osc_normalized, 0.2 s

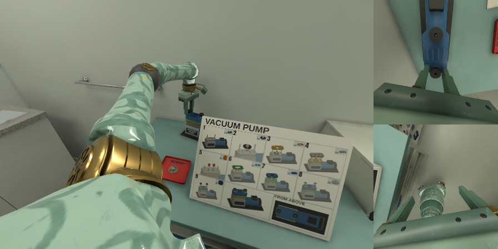R 448 -157 1022, 0 0 -100, 0 -100 0, 110. L 396 712 992, 0 1 -100, -91 -41 0, 32. Base. Head 67 33. Camera 116 82 1355, 33 77 -55, 92 -39 0

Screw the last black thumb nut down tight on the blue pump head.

[0.000, 0.000, 0.000, 0.000, 0.000, 0.000, -1.00, 0.003, 0.002, 0.002, -0.001, 0.001, 0.307, 0.41, 0.000, 0.000, 0.000, 0.000, 0.000]
